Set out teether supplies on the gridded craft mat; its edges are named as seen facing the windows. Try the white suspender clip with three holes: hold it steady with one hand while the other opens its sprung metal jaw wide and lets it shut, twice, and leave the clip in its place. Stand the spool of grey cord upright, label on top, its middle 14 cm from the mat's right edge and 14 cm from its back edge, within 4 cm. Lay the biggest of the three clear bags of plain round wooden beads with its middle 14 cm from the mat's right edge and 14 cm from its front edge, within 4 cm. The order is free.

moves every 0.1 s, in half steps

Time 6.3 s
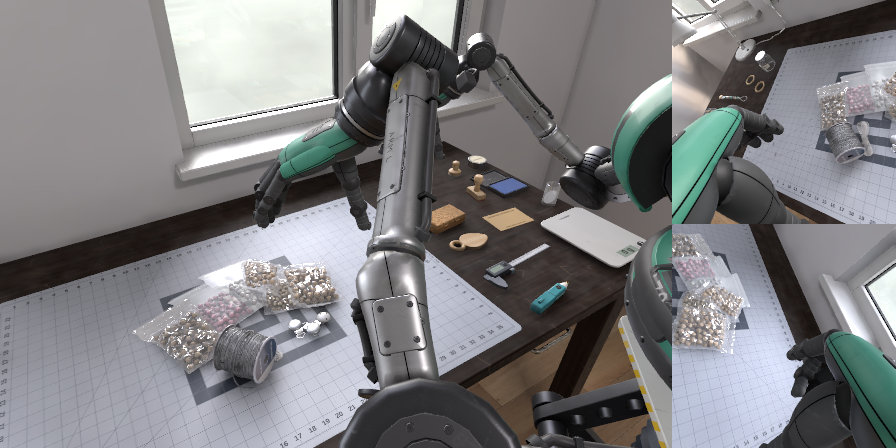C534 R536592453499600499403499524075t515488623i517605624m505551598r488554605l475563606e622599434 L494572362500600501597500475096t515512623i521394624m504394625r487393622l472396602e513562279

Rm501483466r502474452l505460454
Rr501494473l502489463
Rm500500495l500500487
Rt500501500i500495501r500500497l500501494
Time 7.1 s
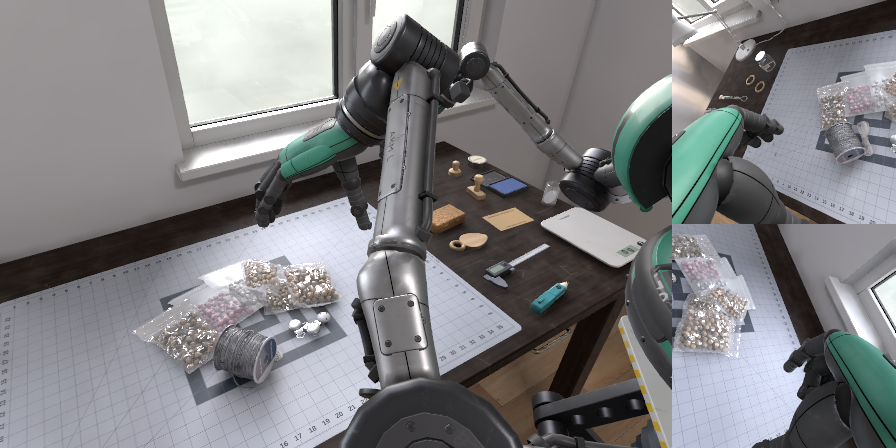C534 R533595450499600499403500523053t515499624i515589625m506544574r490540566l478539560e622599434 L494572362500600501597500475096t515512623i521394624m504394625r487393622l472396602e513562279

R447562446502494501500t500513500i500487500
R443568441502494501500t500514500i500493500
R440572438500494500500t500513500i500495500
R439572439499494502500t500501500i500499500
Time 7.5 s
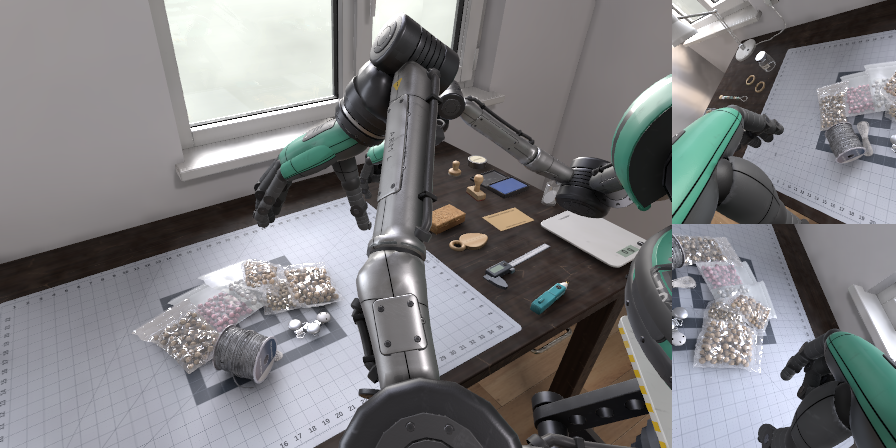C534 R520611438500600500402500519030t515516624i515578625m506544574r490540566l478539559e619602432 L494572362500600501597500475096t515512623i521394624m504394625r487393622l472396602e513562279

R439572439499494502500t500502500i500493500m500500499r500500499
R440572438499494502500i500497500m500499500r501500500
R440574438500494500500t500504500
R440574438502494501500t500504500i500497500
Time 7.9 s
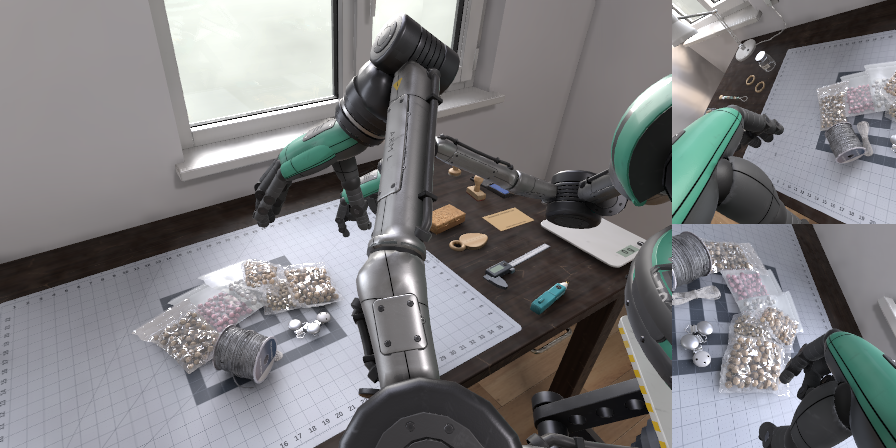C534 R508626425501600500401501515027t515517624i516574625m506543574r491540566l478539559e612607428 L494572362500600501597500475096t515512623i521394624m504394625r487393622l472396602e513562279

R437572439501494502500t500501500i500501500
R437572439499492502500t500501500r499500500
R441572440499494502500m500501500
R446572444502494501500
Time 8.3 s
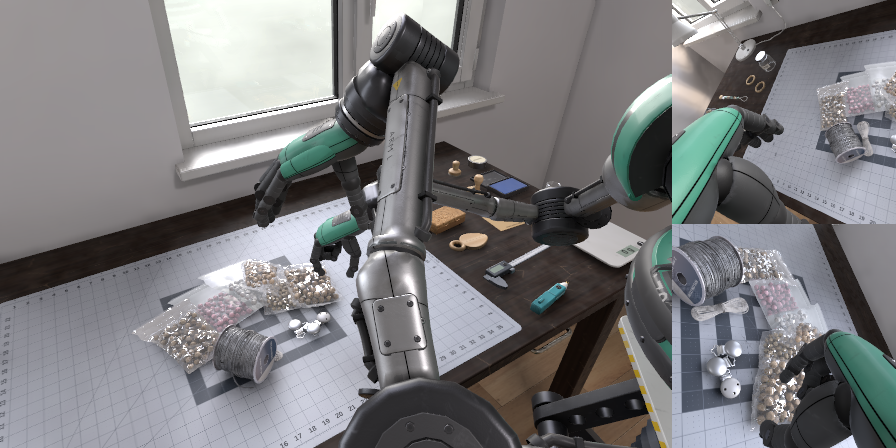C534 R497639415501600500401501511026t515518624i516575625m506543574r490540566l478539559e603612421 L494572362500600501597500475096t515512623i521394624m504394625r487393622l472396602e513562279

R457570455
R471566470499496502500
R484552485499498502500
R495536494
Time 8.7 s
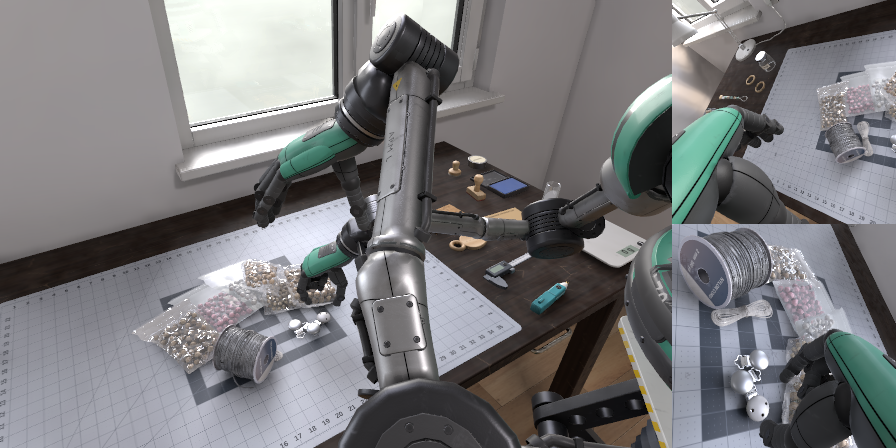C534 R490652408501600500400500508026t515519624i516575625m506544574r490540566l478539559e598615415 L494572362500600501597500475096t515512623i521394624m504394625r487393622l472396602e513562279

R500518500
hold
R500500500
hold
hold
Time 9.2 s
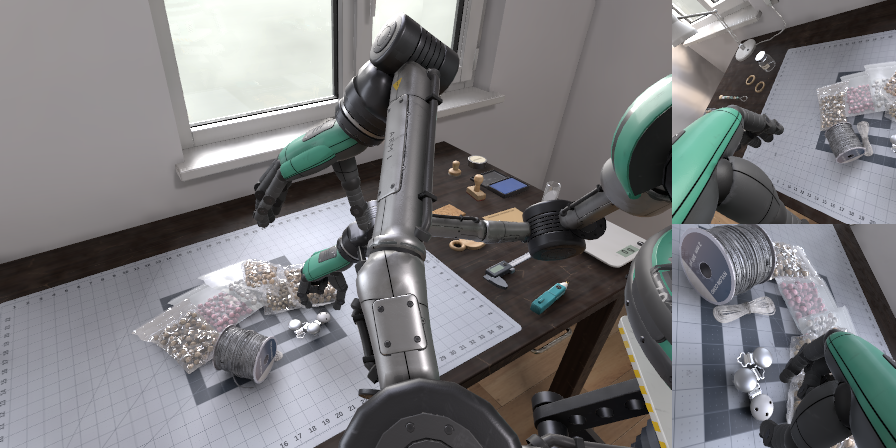C534 R491654408500600500400500508026t515519624i516575625m506544574r490540566l478539559e599615415 L494572362500600501597500475096t515512623i521394624m504394625r487393622l472396602e513562279

R499508502
R499518504
R498530506
R498534508
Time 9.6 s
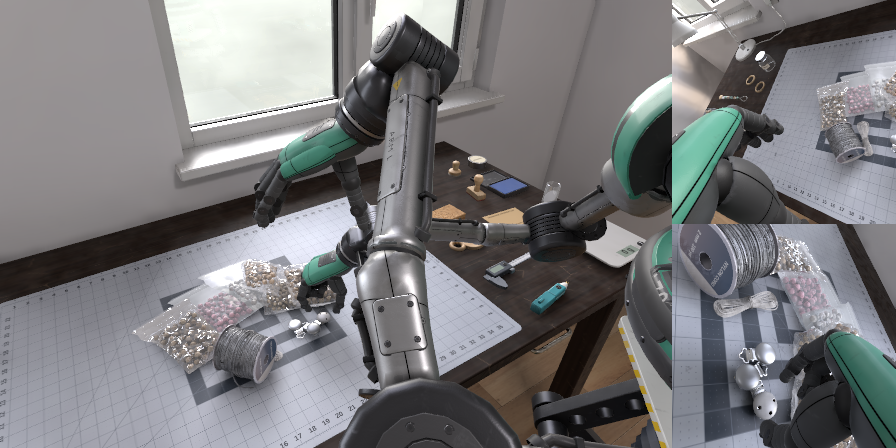C534 R490658409500600500400500508026t515519624i516575625m506544574r490540566l478539559e599616414 L494572362500600501597500475096t515512623i521394624m504394625r487393622l472396602e513562279

R498532506
R499526502
R500522500
R500518500
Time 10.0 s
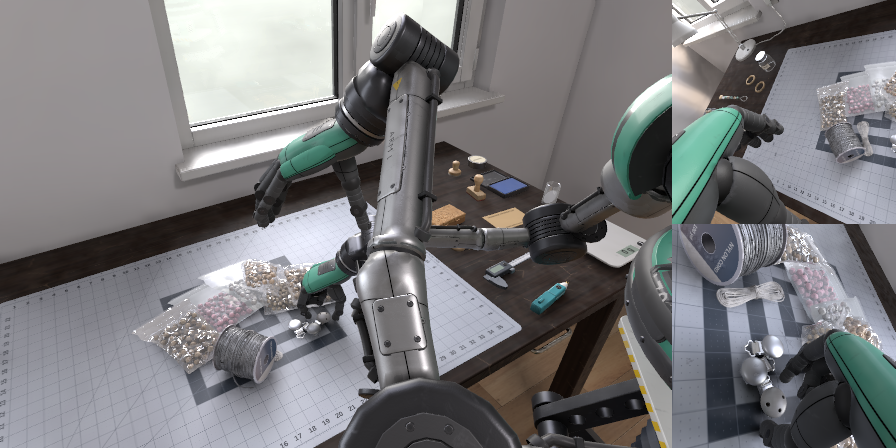C534 R489663409500600500400500508026t515519624i516574625m506544574r490540566l478539559e599616413 L494572362500600501597500475096t515512623i521394624m504394625r487393622l472396602e513562279

R502514501
R504518499i499501501
hold
R502518501
hold
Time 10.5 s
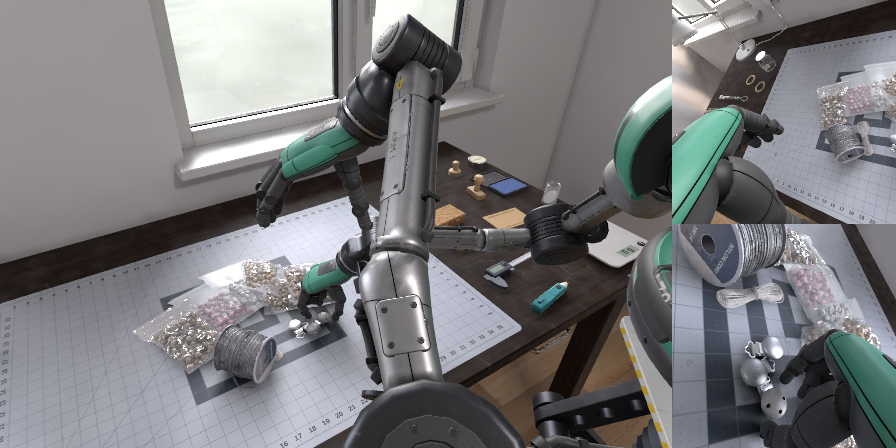C534 R489663409499600500400499508026t515518624i515573625m506544574r490540566l478539559e599616413 L494571362500600501597500475096t515512623i521394624m504394625r487393622l472396602e513562279

hold
Rt500502500
hold
Ri499503500
R504514499
R505510497t501502500
R505504497t501502500i500503500
R503500497t501503500i500499500
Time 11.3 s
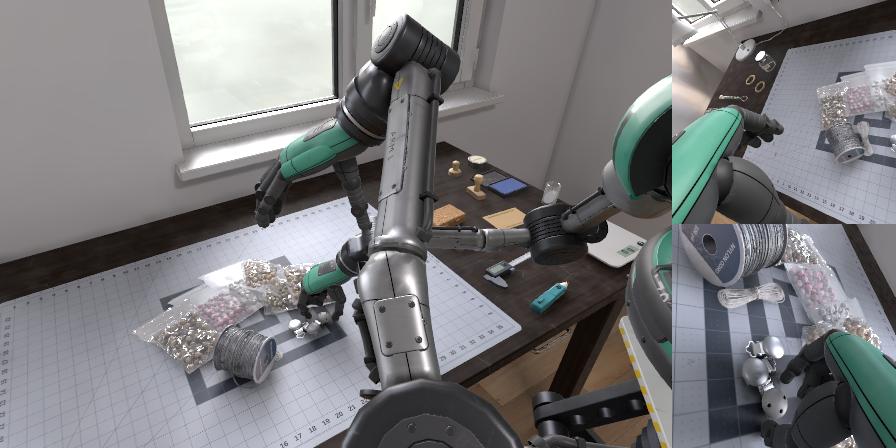C534 R490663409499600500400499508025t514519624i514575625m506544574r490540566l478539559e599617413 L494572362500600501597500475096t515512623i521394624m504394625r487393622l472396602e513562279

Rt501507500i501492500
Rt500512500i501489500
R502500499t500511500i501488500
Rt500507500i501491500
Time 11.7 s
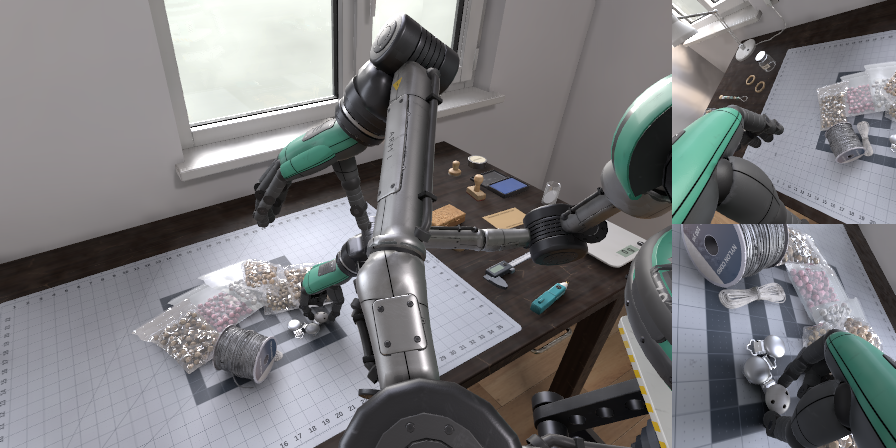C534 R490663409500600500400500508013t515528625i515569626m506544574r490540566l478539559e599617413 L494572362500600501597500475096t515512623i521394624m504394625r487393622l472396602e513562279

Rt501503498i501494498m500500499r500500499
Rt501509496i502488496m500500497r500500497l501501498
Rt501515495i502484495
Rm500500497r500500497l501501497
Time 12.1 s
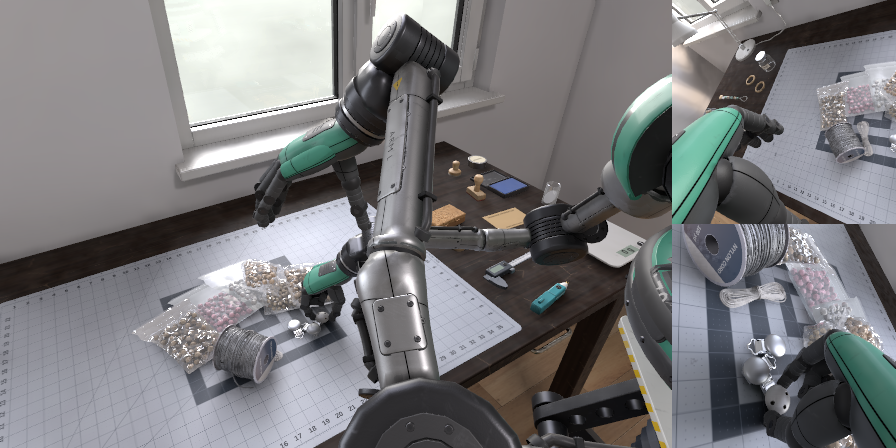C534 R490663409500600500400500508012t515528624i516566625m506544572r490540564l479539558e599617413 L494572362500600501597500475096t515512623i521394624m504394625r487393622l472396602e513562279

Rt501516496m500500497r500500497
Rm500500497l501500498
Rt502516496m500500497r500500497l500500498
Rm500500497l500500498
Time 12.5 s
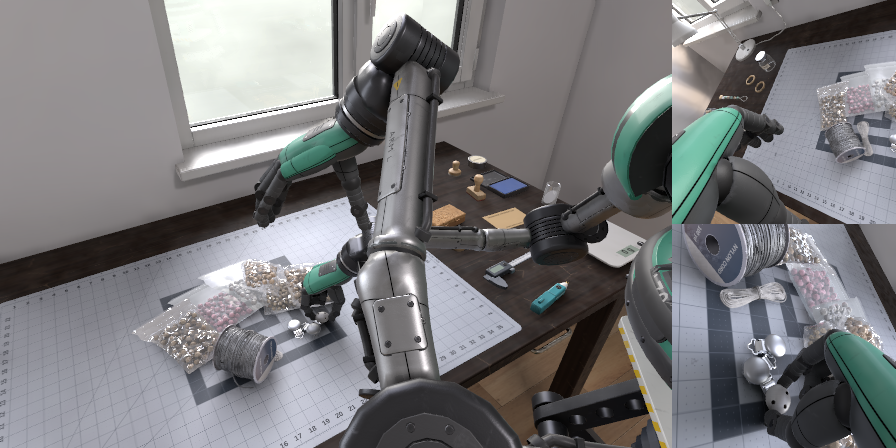C534 R490663409500600500400500508012t515529624i515566625m506544568r490540561l479540555e599617413 L494572362500600501597500475096t515512623i521394624m504394625r487393622l472396602e513562279

hold
Ri502485495m500500497r500501497l500501498
hold
R501496502m500500497l500501498
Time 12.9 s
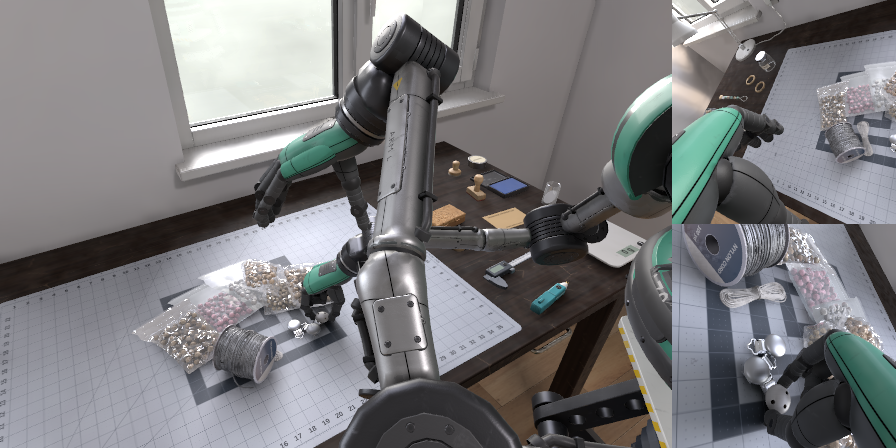C534 R490663409500600500400500508012t515529624i515566625m506544565r490541558l478541553e599617413 L494572362500600501597500475096t515512623i521394624m504394625r487393622l472396602e513562279

R501490502
R503480503i502485496m500501498r500501499l500501498
R505470504
R508458507
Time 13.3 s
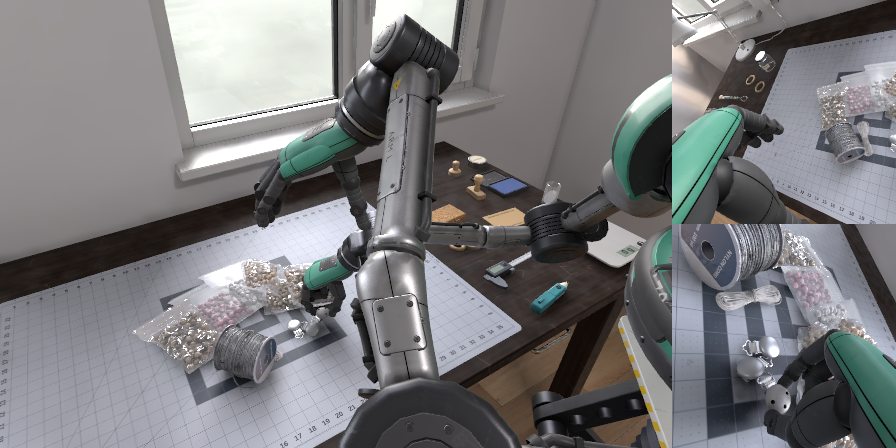C534 R491660409500600500400500508012t515529624i515567625m506545562r490541557l478542551e600616414 L494572362500600501597500475096t515512623i521394624m504394625r487393622l472396602e513562279

R508450509r500502499
R506456508
R503468505
R502484501
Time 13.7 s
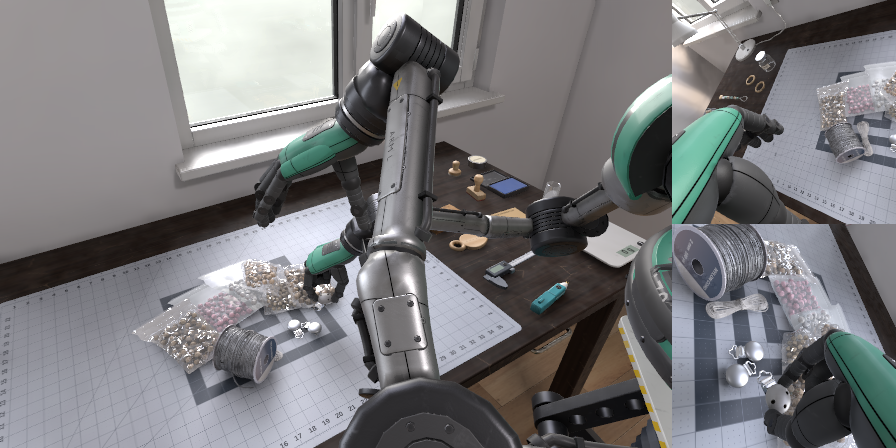C534 R492652411500600500400500508012t515529624i515567625m506545562r490543556l478542550e600615416 L494572362500600501597500475096t515512623i521394624m504394625r487393622l472396602e513562279

hold
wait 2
Lm500502500
Li498500500m500519499r500511501l500502501
Li496500500m500544485r500542494l502524507
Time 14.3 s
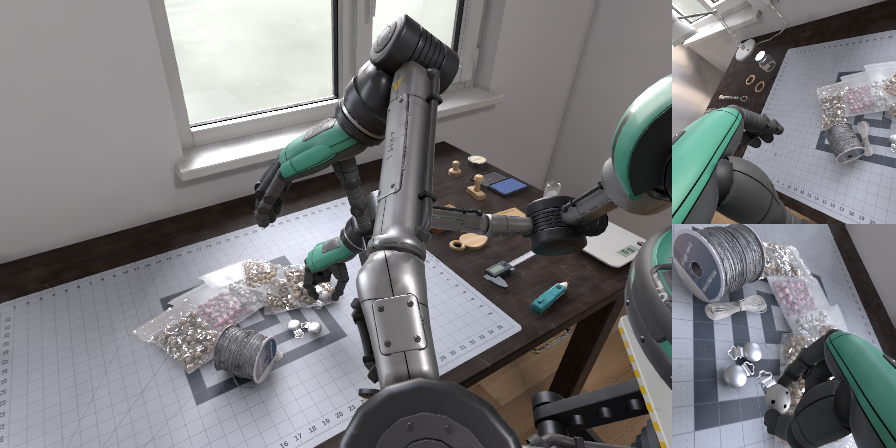C534 R492651411500600500400500508012t515529624i515567625m506545562r490543556l478542550e600614417 L494572362500600501597500475096t515512623i521394624m504398625r488395622l472396602e513562279

Li495500500m501556462r502564467l506554496
Li496500500m502543456r503553447l507562468
Lm502519467r502525453l504540454
Lr501504475l502513464
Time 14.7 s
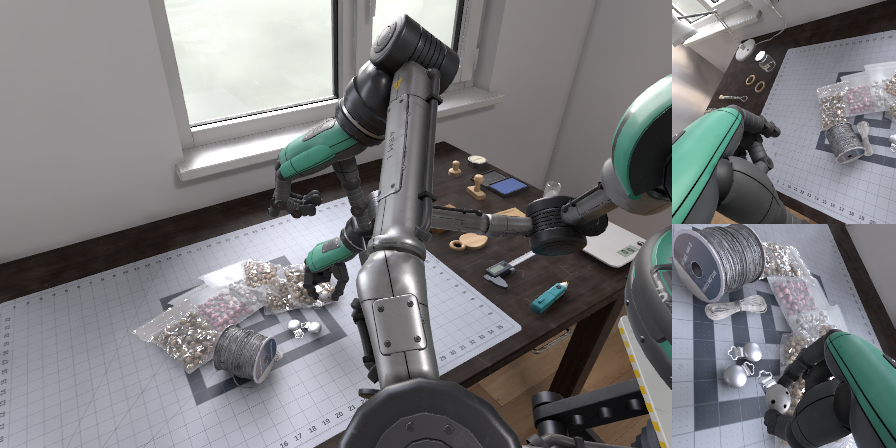C534 R492651411500600500400500508012t515529624i515567625m506545562r490543556l478542550e600614417 L494572362500600501597500475072t515512623i516395624m505454586r490460582l478458588e513562279

Lm501501493
Li500503501m500500496r500500497l501499494
R500496500498500501500 L498500499502500499500t500494501i500511501
R501492498494500506500 L496504499505502497500t500489502i500516500e498502485
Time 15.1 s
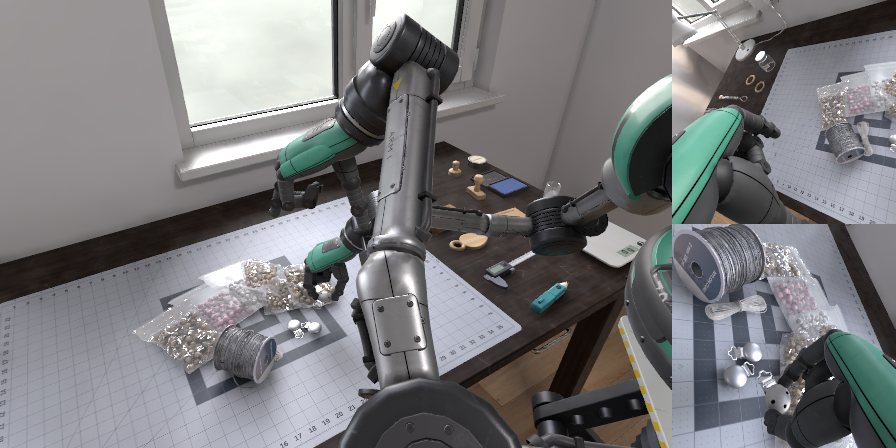C534 R492651411500600500400500508012t515529624i515567625m506545562r490543556l478542550e600614417 L494572362500600501597500475069t515511623i515399625m506456575r490460566l479461561e513562279

R500484494488500511500 L491510495512504493500t500488501i500514496l500500499e497504468
R501478490480498517500 L487518494522506490500t500489499i500512488e499516456
R500470487476498522500 L483522493529506486500t500490494i501512484e503534451
R502468486473498525500 L483526495532508485500t500489487i501511487
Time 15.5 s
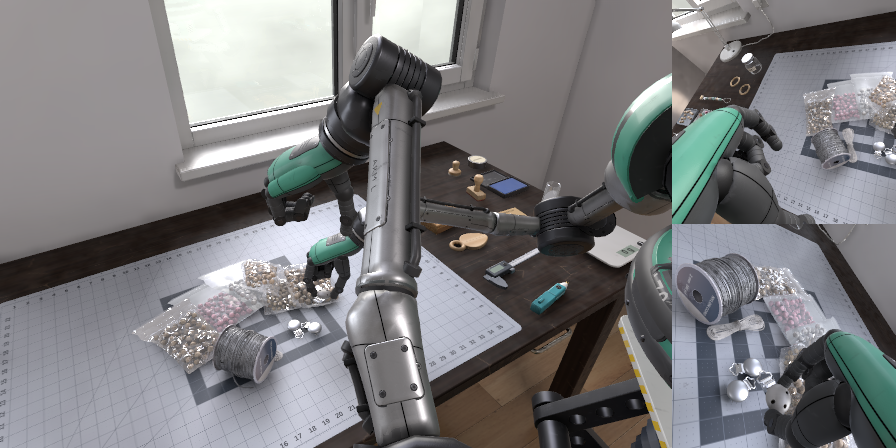C534 R492647409491599490401492508012t515529624i515567625m506545562r490543556l478542550e605615417 L492574362506599511596498472046t515498624i516417618m506456575r490460566l479461560e513565271

R500468485471498525500 L481528494532508483500t500488484i501510494
R500468487471498525500e528510490 L481528494532508483500t501490487i501510498
R500468487471498525500 L479528494532508483500t501488493i501511500
R500468485471498527500 L479528494534508485500t501490498i500505500
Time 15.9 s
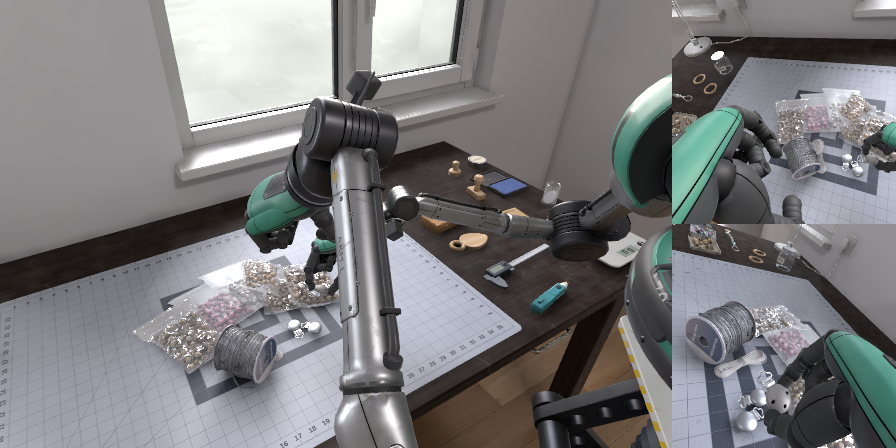C534 R491639405473591469404474510012t515529624i515567625m506545562r490543556l478542550e611617415 L488580362520592535593493465023t516482607i517432608m506456575r490460566l478461560e516576262

R498468485471498527500 L481528494534508485500t501489499i500505500
R498470485471498525500 L483530495532508483500t501492500
R500470485471496525500 L480530496532508483500t501494500
R500470485471496527500 L478530495532508483500t500500498i501507497m500500499r500499499l500500499
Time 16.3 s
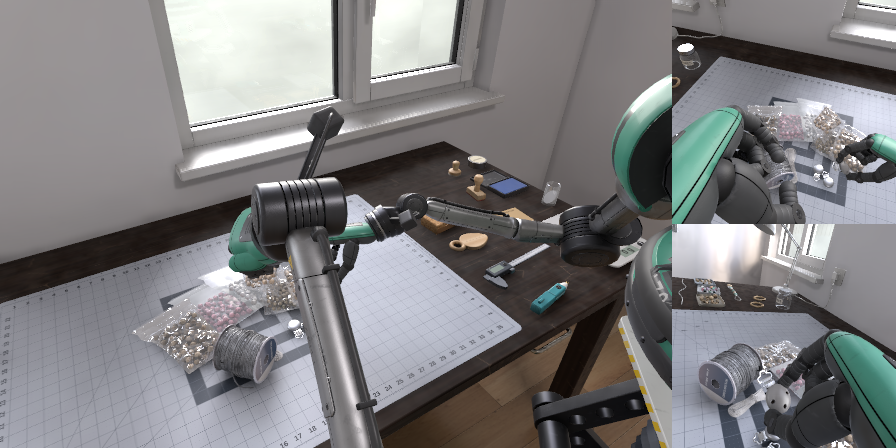C534 R491633402460579454409462514012t515529624i515567625m506545562r490543556l478542550e615618413 L485585361531580551591492458010t517471607i518436608m506456575r490460566l478461560e521585255

R498472485471498527500 L480530496534508485500t500503500i500501500r500499500
R497470482471498525500 L480530496534508485500t500501500i500501500
R499470483471498525500 L480530496534508483500t501493498i501505498m500500498r500500499l501500499
R499470483470498524500 L480530496532508483500t500498500i500498500m500500501r500501500l501500500
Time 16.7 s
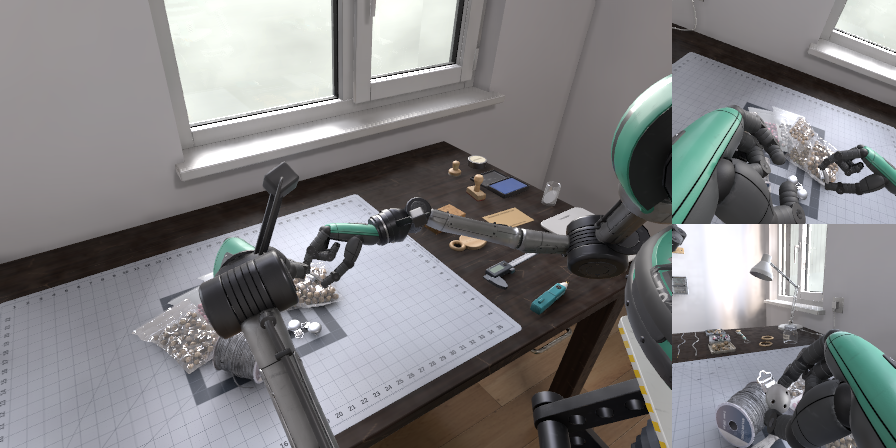C534 R490625398447557438418448522012t515529624i515567625m506545562r490543556l478542550e617621407 L481591361543560567587493450008t518470606i518439607m506456573r490459566l478461559e526594252

R497472482470498524500 L482530497532508483500t500499500
R497470482471498527500 L482530499532508483500r500500501
R497470482471498527500 L480530498532506483500
R497470482471498527500e481514452 L482530499532506485500
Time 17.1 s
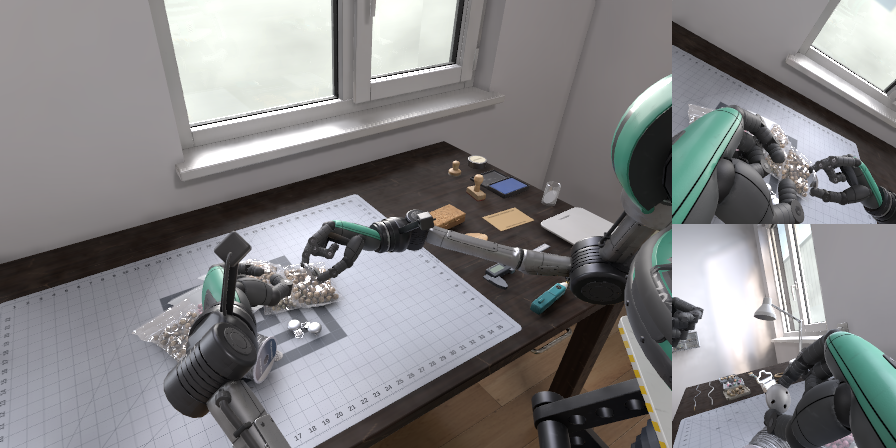C534 R489619394440533427427440533012t515529624i515567625m506545562r490543556l478542550e614625396 L477596361553538575583494444008t518469606i518437607m506456575r490460566l479461559e531601255

R497472482471498525500e483508466 L482530499534506485500
R498472480471498525500e482506469 L485532502532508485500
R495472482473498525500e480504471 L490530512527506485500
R495474482474496523500e479504475 L501526525522506490500
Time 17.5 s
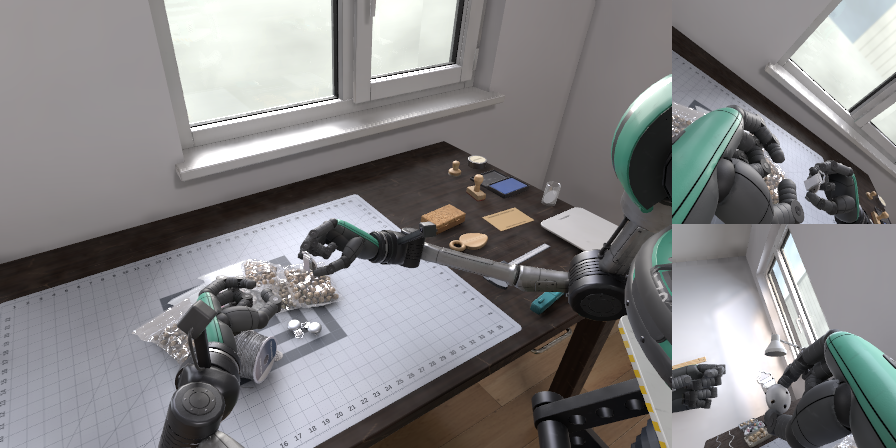C534 R489613391437511423437436543012t515529624i515567625m506545562r490543556l478542550e611626389 L474601361560518578580498440008t518469606i518436607m506456575r490460566l479461559e534606263

R496478486480498519500e482502478 L512524543512504493500
R499484489485498514500e486502479 L522522559505502497500
R500490494491500508500e490502484 L528518565
R501498498495500503500 L529516563
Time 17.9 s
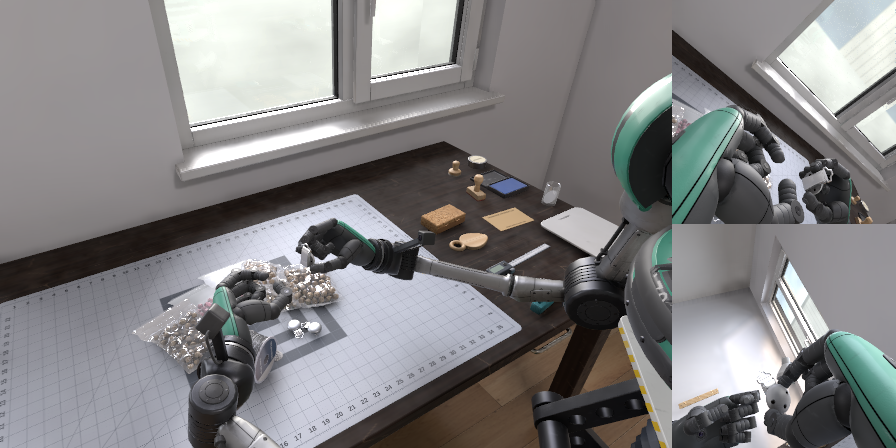C534 R488608388438492422444434551012t515529624i515567625m506545562r490543556l478542550e608627385 L478606372562509578578500438008t518469606i518436607m506456575r490460566l479461559e536608272

L526512552
R500500500 L523508541
L519506527
L514502517
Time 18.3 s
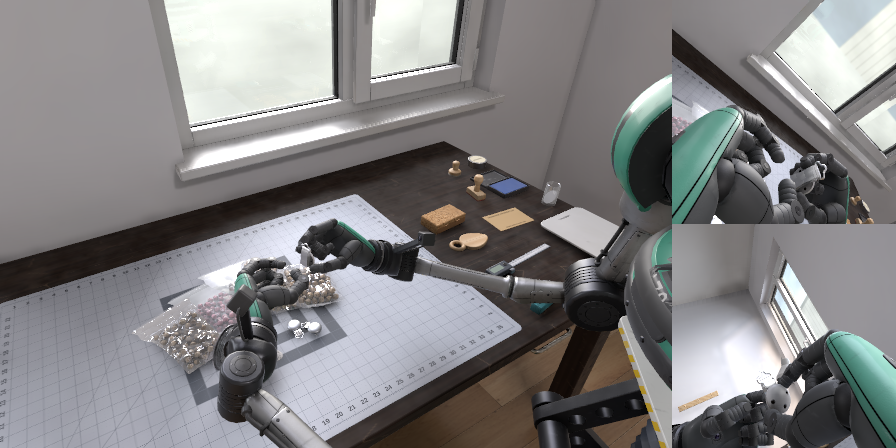C534 R488608388438491422444435551012t515529624i515567625m506545562r490543556l478542550e608627385 L482608381562509578578500438008t518469606i518436607m506456575r490460566l479461559e538609276

hold
L501498502
hold
hold
L502500501
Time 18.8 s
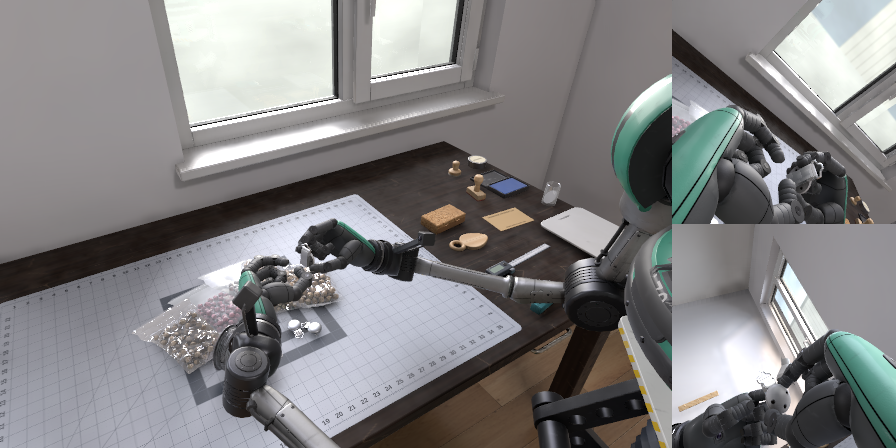C534 R488608388438491422444435551012t515529624i515567625m506545562r490543556l478542550e608627385 L483608382562509578578500438008t518469606i518436607m506456575r490460566l479461559e538610276

L503500503
L506502508
L510504516500498500500
L513506519499498502500
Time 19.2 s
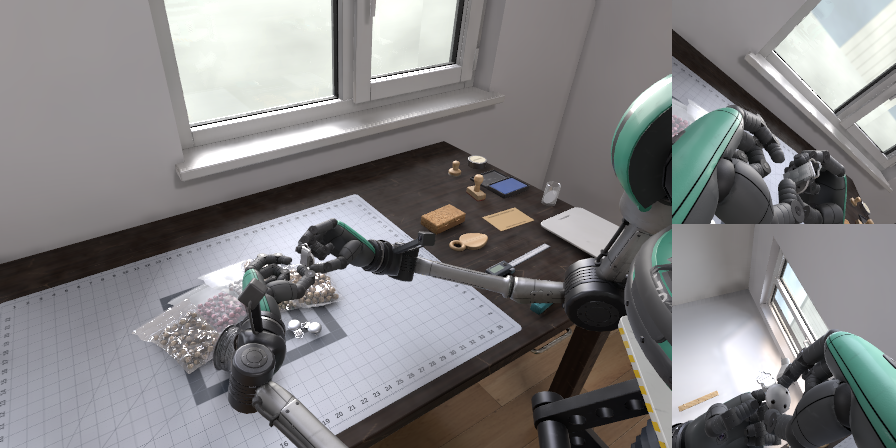C534 R488608388438492422444435551012t515529624i515567625m506545562r490543556l478542550e608627385 L484609384561509579579500439008t518469606i518436607m506456575r490460566l479461559e539610277

L515504519
L512502516e499498502
L509502511
L505500506
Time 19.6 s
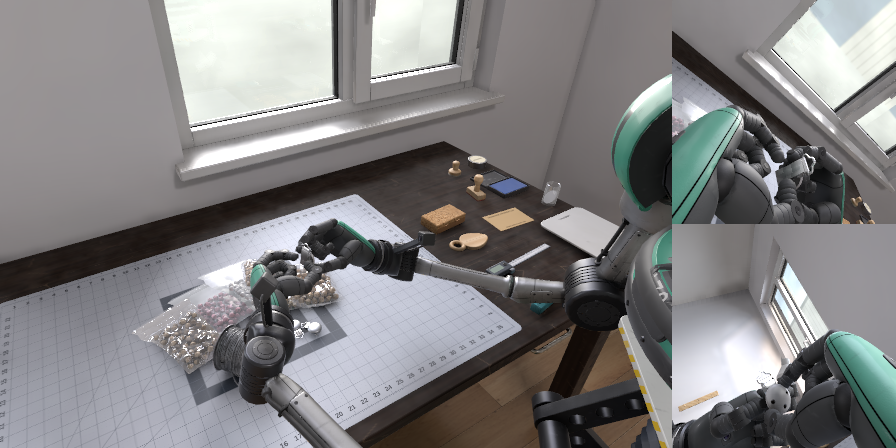C534 R488608388438492422444435551012t515529624i515567625m506545562r490543556l478542550e608627385 L486609387561510579579500439008t518469606i518436607m506456575r490460566l479461559e539610278

hold
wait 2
Lt500495500i500504500
hold
Li500504500
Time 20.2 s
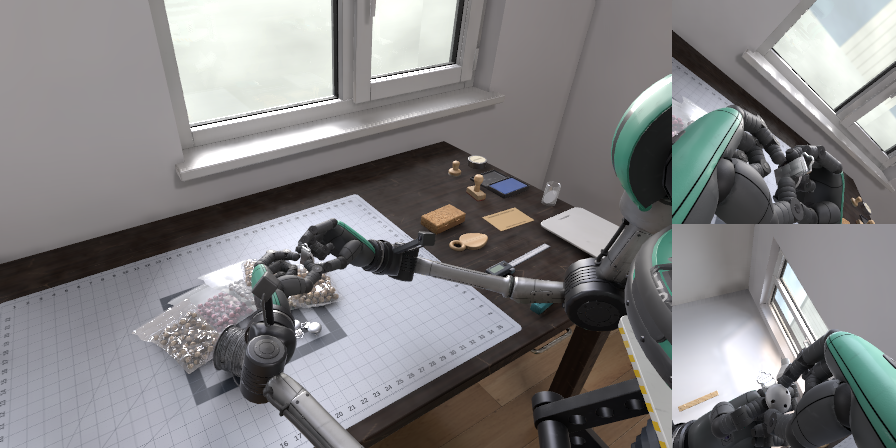C534 R488608388438492422444435551012t515529624i515567625m506545562r490543556l478542550e608627385 L487609387561510579579500439004t518467606i518439608m506456575r490460566l479461559e539610278

Lt500502500i501505500
Li500501500
Lt500499499i500502499m500500499r500500499
Lt500497498i500502498m500500497r500500497l500500498
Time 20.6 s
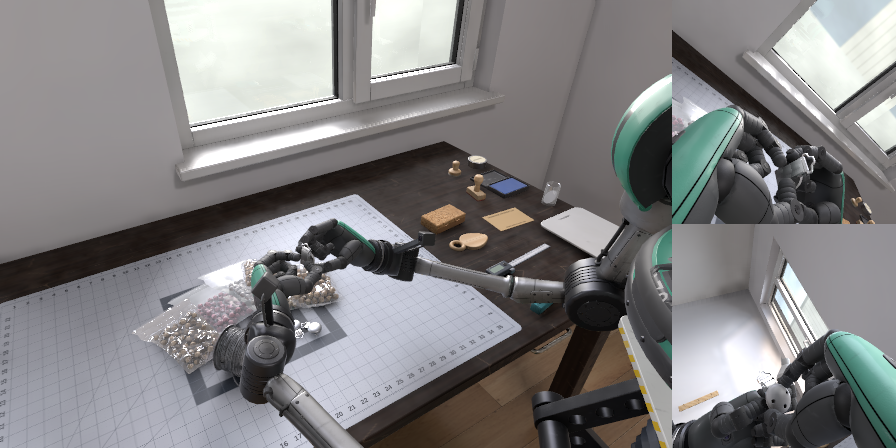C534 R488608388438492422444435551012t515529624i515567625m506545562r490543556l478542550e608627385 L487609387561510579579500439005t517468607i518441608m506456574r490460566l479461559e539610278

Lt500496498i500503498
Lm500500497r500500497l500500497
Lm500500497r500499497
Li501503499m500500497l500499498
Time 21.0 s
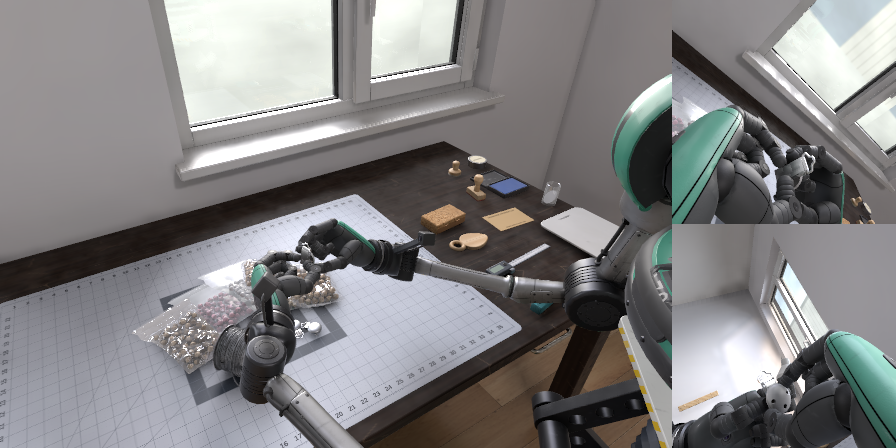C534 R488608388438492422444435551012t515529624i515567625m506545562r490543556l478542550e608627385 L487609387561510579579500439002t517466605i518441607m506456571r490460563l479461557e539610278

hold
hold
L500500500
L497500497
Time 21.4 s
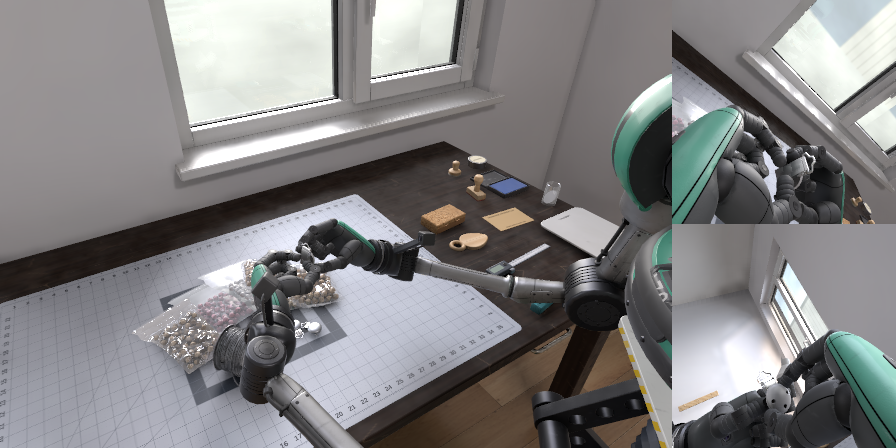C534 R488608388438492422444435551012t515529624i515567625m506545562r490543556l478542550e608627385 L487609387561510579579500439002t517466605i519442607m506456569r490459561l478460555e539610278

L496498493497500503500
L493496489492498506500
L493496489484496512500t500497499i500504498
L491494489478496518500
